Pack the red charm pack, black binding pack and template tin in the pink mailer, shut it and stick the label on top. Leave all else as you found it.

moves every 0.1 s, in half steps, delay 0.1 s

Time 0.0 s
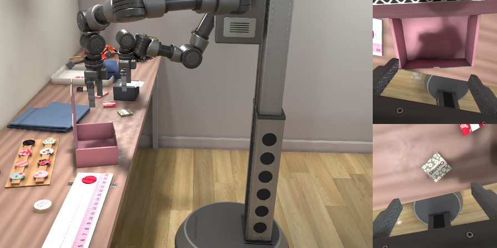C524 R431665733500600500504500600110e502633754 L416646637500600500504500600110e454552597

hold
L510492486498500499500
L523480465496500499462
L539468438495500496500
L553460417493500496500e538458440
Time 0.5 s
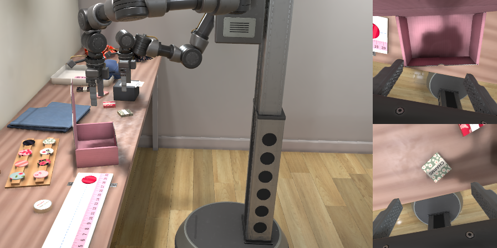C524 R431665733500600500504500600110e502633754 L420643631501600498504502600081e457549592

L563460404493500496500e547446432
L564462402493500496500e557456425
L564464402
L568472401497500497500
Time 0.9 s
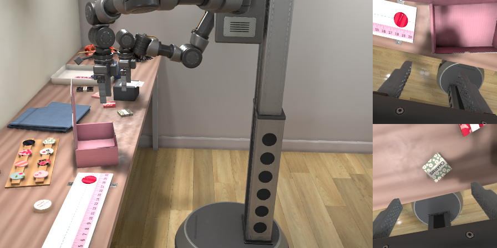C524 R431665733500600500504500600110e502634754 L432635611503600493504506600072e469541576

L567474403e580472425
L573482404500500500500e587476429
L576488409504500501500
L581496413506500502500
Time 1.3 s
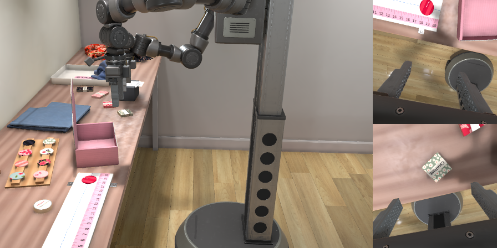C524 R431665733500600500504500600110e502633754 L447631592503600494504506600072e487538561

L581504421506500502500
L575512436507500504500
L558514456507500504500
L541510472
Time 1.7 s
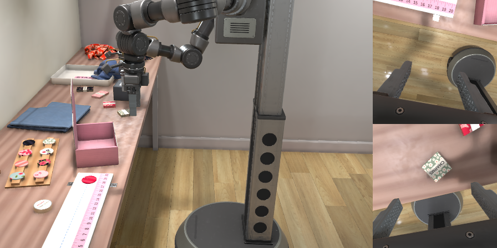C524 R431665732500600500504500600110e502633754 L461633579500600499504501600072e509544549

L522506488
L507502498
hold
hold
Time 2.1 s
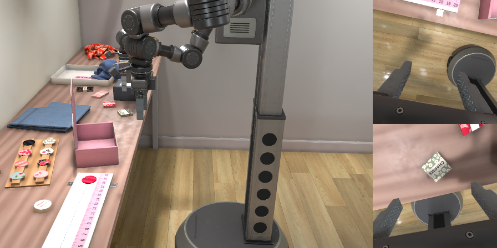C524 R431665733500600500504500600110e502633754 L464634577500600500504500600072e513546548

hold
hold
hold
B503500500
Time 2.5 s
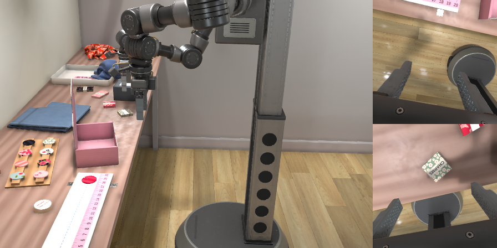C524 R431665732500600500504500600110e502633754 L464634577500600500504500600072e513546548

B512500501
B525500503
L494502500 B538500504
B548500505
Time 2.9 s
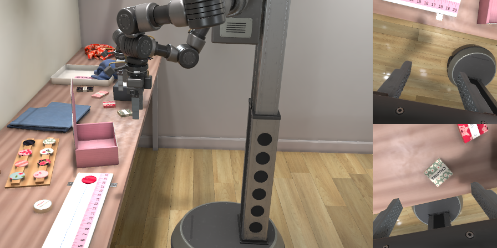C524 R423664732500600500503500600110e492633754 L457633577499600500504500600072e504546548

B556500506
B562500507
B565500507
B565501507
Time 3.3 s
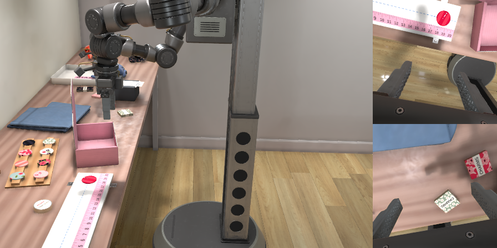C524 R396665731500600500502500600110e466633754 L432634576500600500502500600072e482546548

B563501507
B559500505
B552500503
B543500504
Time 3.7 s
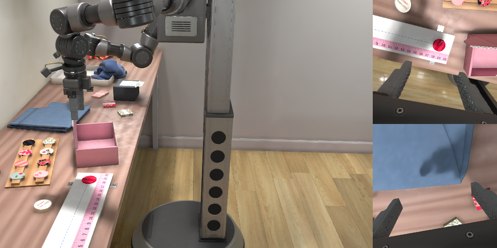C524 R370665729501600500500500600110e440633753 L409634574500600500500500600072e459546547

B531500504
B518500502
hold
hold
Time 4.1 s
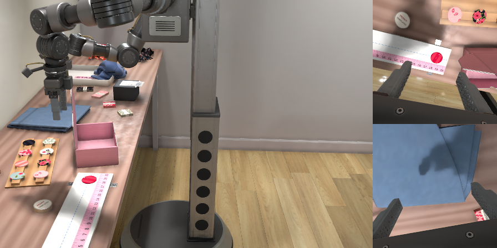C524 R360666727501600500499500600110e430633752 L401634574501600500499500600072e451546547

hold
hold
hold
hold
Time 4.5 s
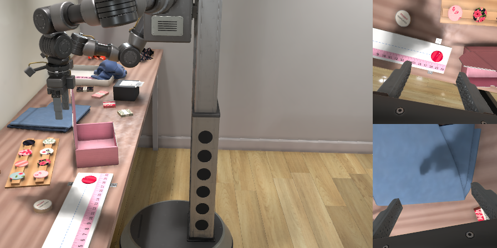C524 R361665728500600500499500600110e431633752 L402634574500600500499500600072e452546547

hold
hold
hold
L500502500
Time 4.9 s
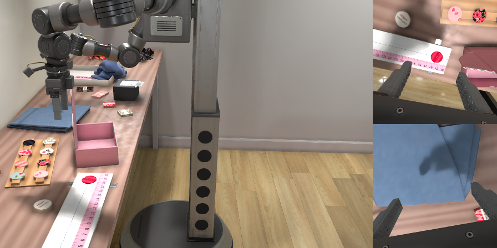C524 R361665728500600500499500600110e431633752 L402634574500600500500500600072e451546547

L496508501502498501500
L490518499502494501500
L488530499503490503500
L485544496505488506500
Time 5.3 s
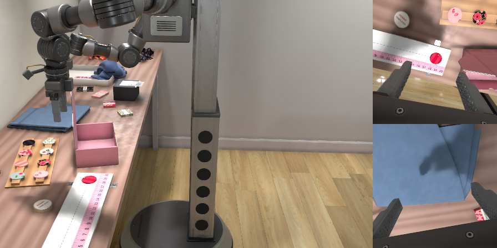C524 R361665728500600500499500600110e431633752 L400637574499600501496499600072e450546547

Re501500498 L482554491507484506500e498524499
L480564484504482507500e495530503
Re499502498 L482572476504478507500e498532501
L484576468502476509500e501534502
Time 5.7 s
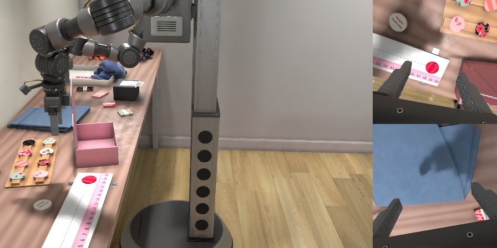C524 R361665728500600500499500600110e431634752 L396650571495600504484495599072e449552547

L489580459499476510500
L495582451497476512500
L501578444495476511500e508530500
L509574440493478510500e510534501
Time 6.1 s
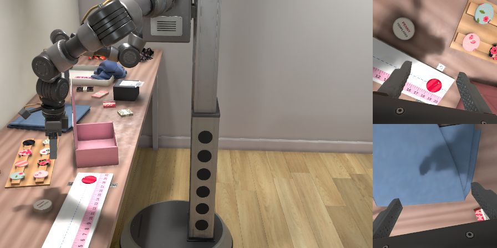C524 R361665728500600500499500600110e431634752 L395666561488599501467495594072e449558548

L515566442491480508500e510530501
L516556444491484508500e510526501
L516544451491486508500e513520499
L516534459492490506500e508518500
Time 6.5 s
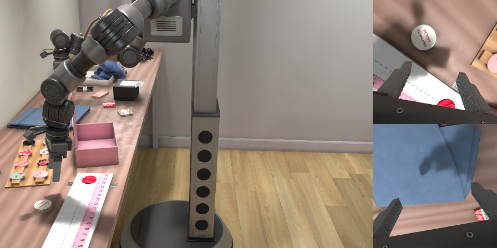C524 R361665728500600500499500600110e431634752 L398678550483598494456498590072e451564548

L512522472494492505500e506510500
L506512485e502508501
L502504494498498501500e502506501
hold
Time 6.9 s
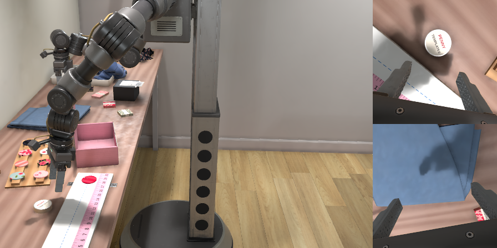C524 R361665728500600500499500600110e431633752 L399682546481598491453500588072e452565548

hold
hold
L502498501
R496500505501500502500
R485502515504502507500
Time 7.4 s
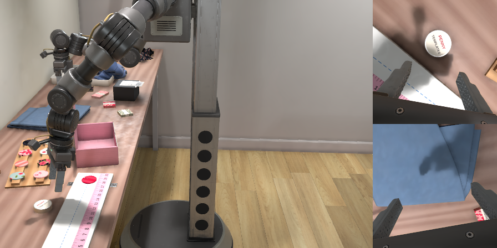C524 R361665728500600500499500600110e431633752 L399682546481598490453500588072e452565548

R473502528508502515500
R461502541510504522500
R452500553513504527500
R443498563515502534500
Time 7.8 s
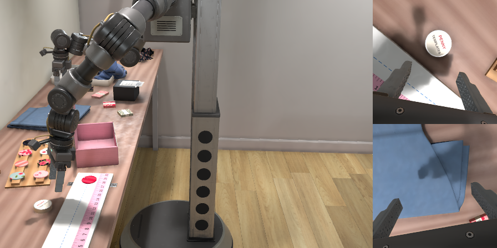C524 R354666735486599508502493600110e429634761 L399682546481598490453500588072e452565548

R436496569516500538500
R435496573515498542500
R436494577513496541500
R444494578511492541500
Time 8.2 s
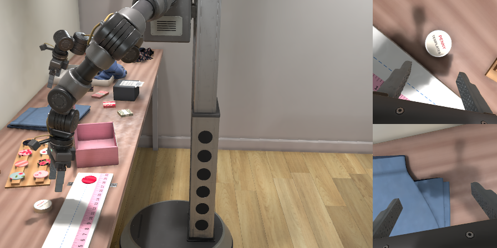C524 R341665750460590518505483598110e427632780 L399682546481598490453500588072e452565548

R453496578508486538500e499472620
R467502578505482535500e502462630
R484508579502480528500e508452631
R502518580499480518500e516446625
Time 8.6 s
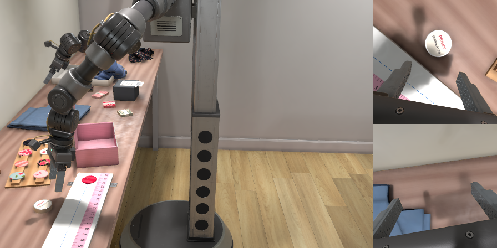C524 R333665765438577516499478598110e427625806 L399682546481598490453500588072e452566548

R520526583497480512500e521436623
R537534588493480502500e526430618
R557540591491482493500e531424611
R572542598491486487500e534422599
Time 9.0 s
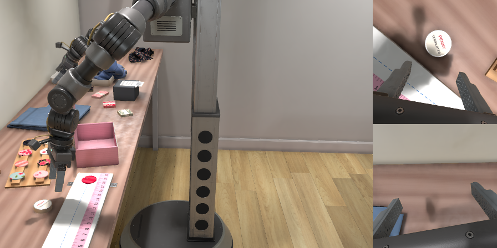C524 R340672783434575505486482597110e432611829 L399682546481598490453500588072e452566548

R582540598491490481500e537422588
R591536597490494476500e538424578
R594530592490498476500e538428565
R592524585490502476500e535434554
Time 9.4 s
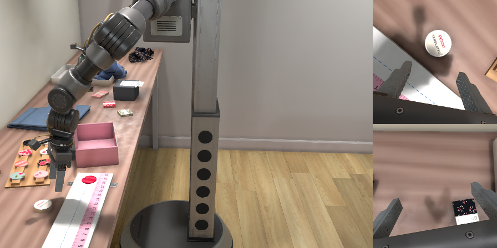C524 R358679802445584497480491598110e440596846 L399681546481598490453500588072e452566548

R587518575492504477500e533440545
R576512561493506479500e528452533
R561508549494506484500e524462526
R542504535495504488500e516472517
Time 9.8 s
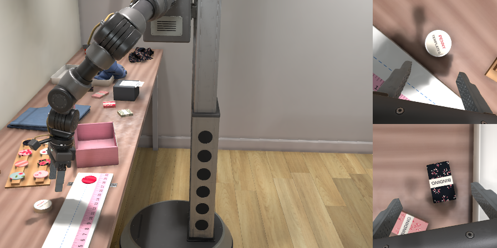C524 R373682815457590494483498599110e446585853 L399681546481598490453500588072e452565548

R526502520498502493500
hold
hold
hold
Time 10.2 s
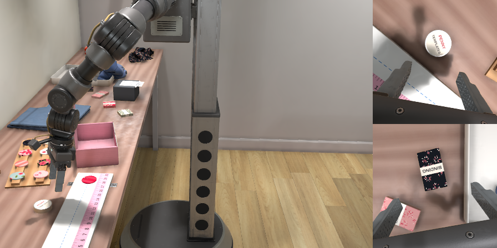C524 R377682818460591494484500599110e447583854 L399681546481598490453500588072e452565548

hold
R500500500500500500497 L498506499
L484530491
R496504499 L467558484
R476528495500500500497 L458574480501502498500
